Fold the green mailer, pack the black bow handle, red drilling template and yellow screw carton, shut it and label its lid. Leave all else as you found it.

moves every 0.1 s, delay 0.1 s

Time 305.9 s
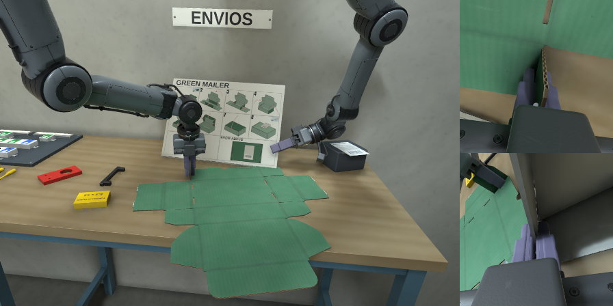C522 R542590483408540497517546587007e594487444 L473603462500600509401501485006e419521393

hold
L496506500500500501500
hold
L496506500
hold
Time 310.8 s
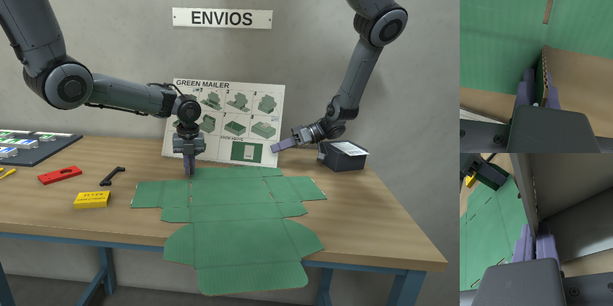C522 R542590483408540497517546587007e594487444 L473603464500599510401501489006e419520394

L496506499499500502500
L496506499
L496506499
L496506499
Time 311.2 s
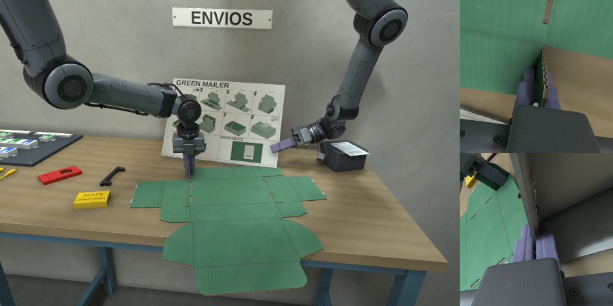C522 R542590483408540497517546587007e594487444 L473603464499599510401500489006e419520395

L496506499499500501500
L496506499
hold
hold
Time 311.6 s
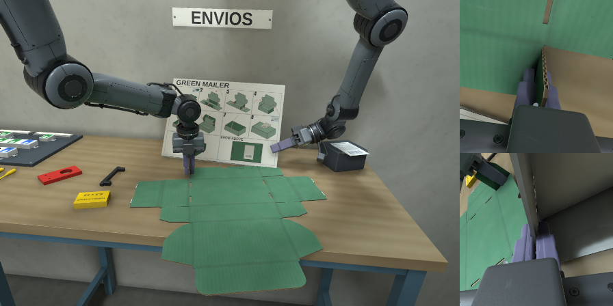C522 R542590483408540497517546587007e594487444 L473603464500600510401501489006e419520395

L496506499
hold
L496506499499500501500
L496506499
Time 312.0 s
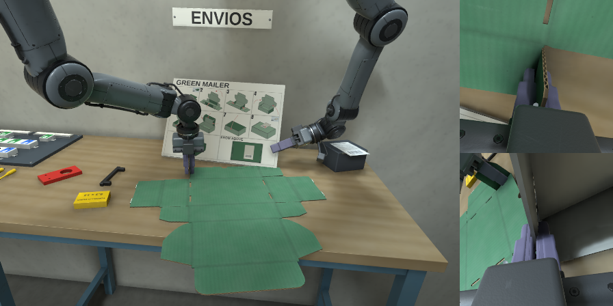C522 R542590483408540497517546587007e594487444 L472603464500599510401501490006e419520395

L496506499
hold
L496506499
hold
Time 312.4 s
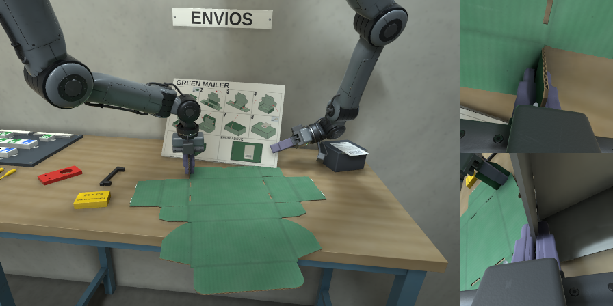C522 R542590483408540497517546587007e594487444 L472603465500599510401501490006e419520395

L496506499
L496506499498500501500
hold
L496506499
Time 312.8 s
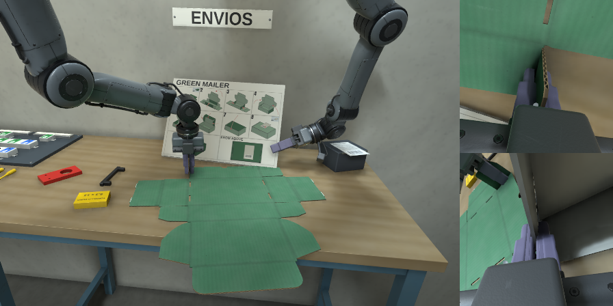C522 R542590483408540497517546587007e594487444 L472603465500599510400501490006e419519395

hold
L496506499499500501500
hold
hold
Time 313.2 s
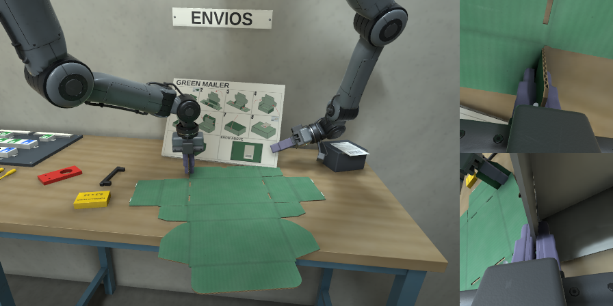C522 R542590483408540497517546587007e594487444 L472603465500599510400501491006e419519395

L496506499499500502500
hold
hold
hold
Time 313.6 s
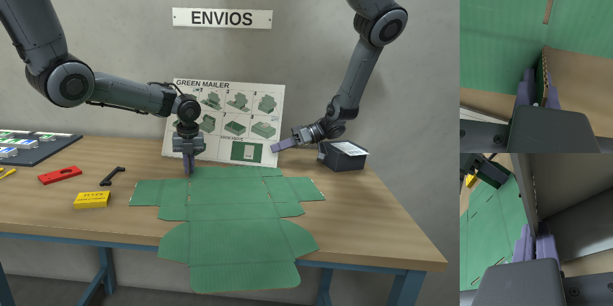C522 R542590483408540497517546587007e594487444 L472603465500599510400500491006e419519396

L496506499499500501500
hold
hold
hold
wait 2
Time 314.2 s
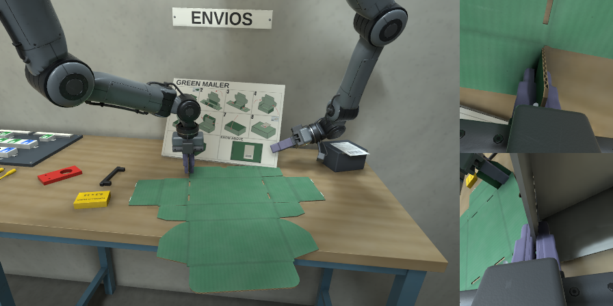C522 R542590483408540497517546587007e594487444 L472603466500599510400500492006e419519396

L497506499
hold
L496506499499500501500
hold
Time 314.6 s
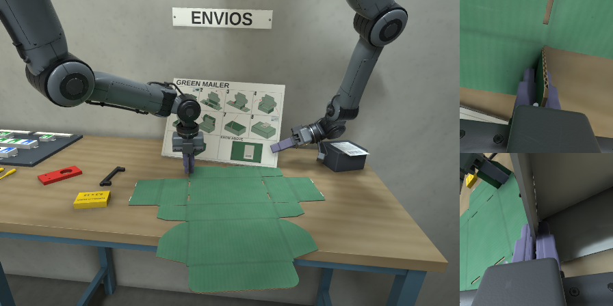C522 R542590483408540497517546587007e594487444 L472603466499599510400500492006e419519396

L496506499499500501500
hold
hold
hold
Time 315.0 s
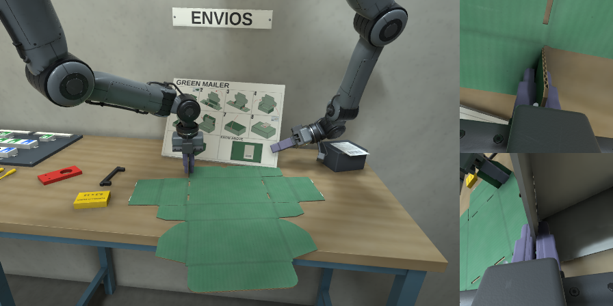C522 R542590483408540497517546587007e594487444 L472603466500599510400501492006e419519396

L497506499499500501500
hold
hold
L497506499
hold
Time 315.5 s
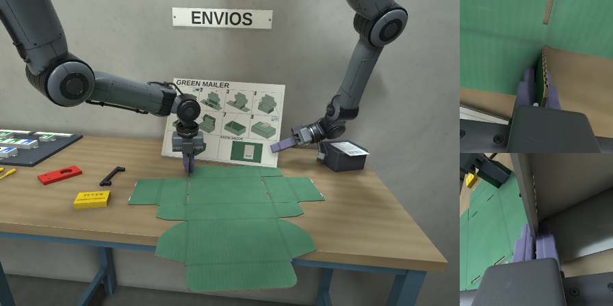C522 R542590483408540497517546587007e594487444 L472603466500599510400500492006e419519396

hold
L497506499499500501500
hold
hold
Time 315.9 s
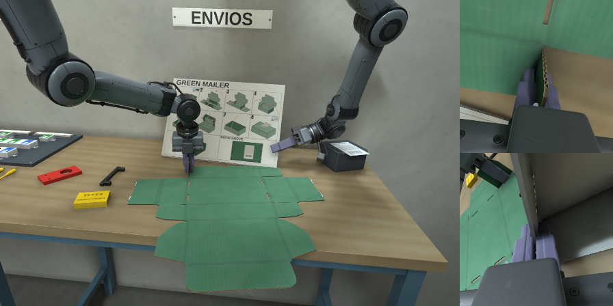C522 R542589483408540497517546587007e594487444 L472603466500599510400500493006e419519397

L497506499499500501500
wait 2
L497507499
hold
L497506499499500501500
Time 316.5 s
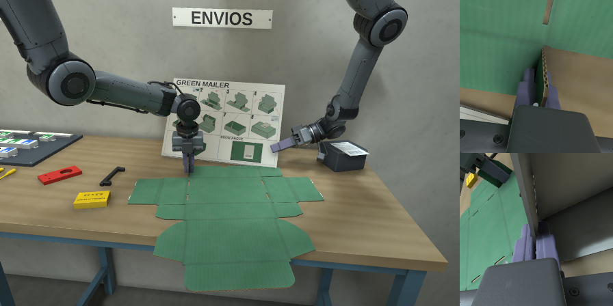C522 R542589484408540497517547587007e594487444 L472603467500599510400500493006e419519397

hold
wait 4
L497507499
hold
hold
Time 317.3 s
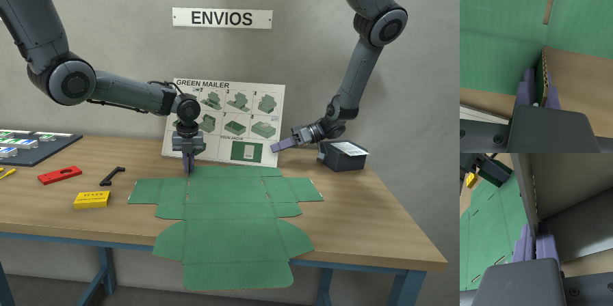C522 R542589484408540497517547587007e594487444 L472603467499599510400500494006e419518397

hold
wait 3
L497507498499500500500
hold
L497507499498500501500
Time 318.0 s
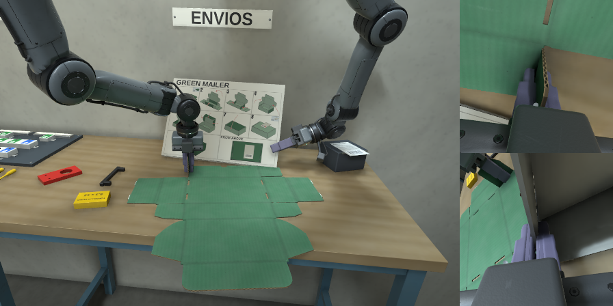C522 R542589484408540497517547587007e594487444 L472603467500599510400501494006e419518397

hold
hold
hold
L497507499499500501500
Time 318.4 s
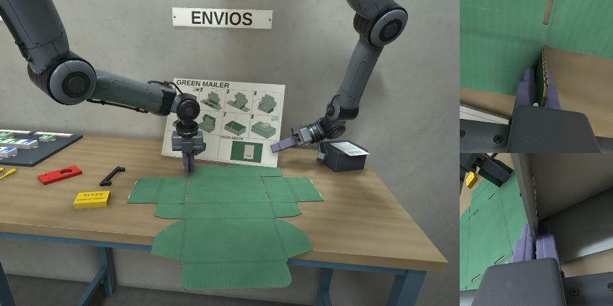C522 R542589484408540497517547587007e594487444 L472603467500600510400500495006e420518398

hold
hold
hold
L497507499
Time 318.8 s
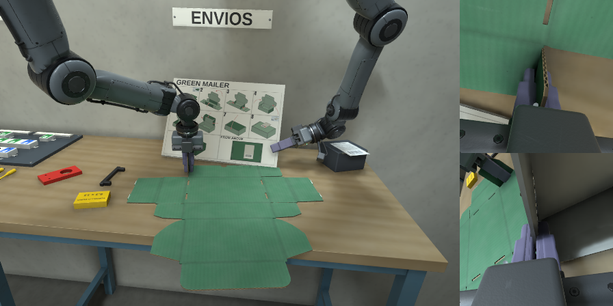C522 R542589484408540497517547587007e594487444 L472603468500599510400500495006e419518398

hold
hold
L497507499498500501500
hold
hold
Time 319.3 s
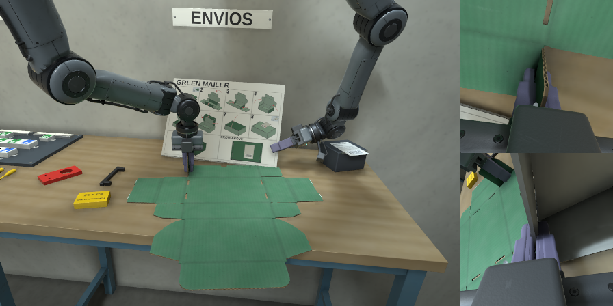C522 R542589484408540497517547587007e594487444 L472603468500599510400500495006e419518398

hold
hold
hold
hold
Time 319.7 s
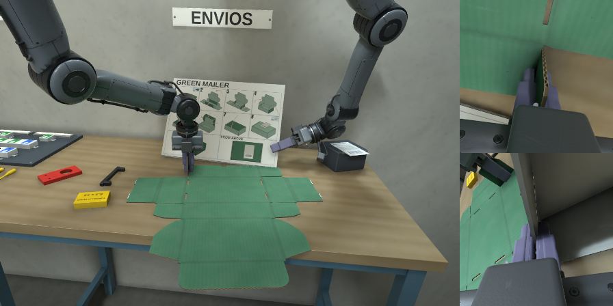C522 R542589484408539497517547587007e594487444 L472603468500599511400500495006e419518398

hold
L497507499
L497507499499500501500
hold
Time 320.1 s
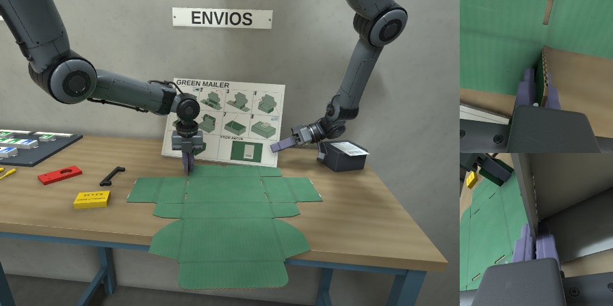C522 R542589484408539497517547587007e594487444 L472603468500599510400500496006e420518398

L497507499499500501500
hold
hold
hold
hold
